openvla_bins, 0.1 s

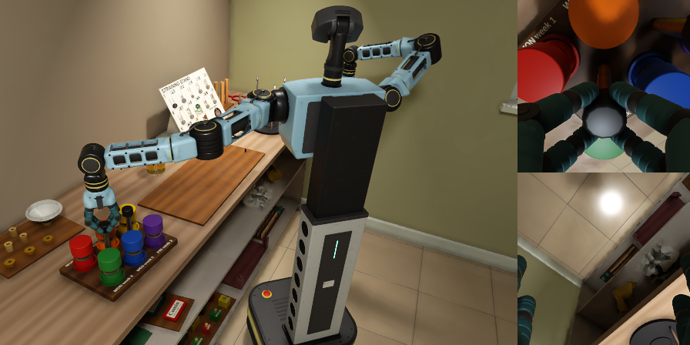R 377 -308 1803, -6 86 51, -95 11 -29, 112, tips 19 -66 131, 19 66 131, -19 66 131, -19 -66 131. L -450 154 1169, -6 86 51, 93 -14 35, 7, tips 19 12 130, 19 -11 131, -19 -11 131, -19 12 130. Base. Camera 927, 6 -86 -51

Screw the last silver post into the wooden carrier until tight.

128 128 128 128 128 128 255 128 128 128 128 128 128 128 128 128 128 128 128 128 128 128 129 108 116 21 128 130 128 128 125 128 128 125 128 128 130 128 128 128 128
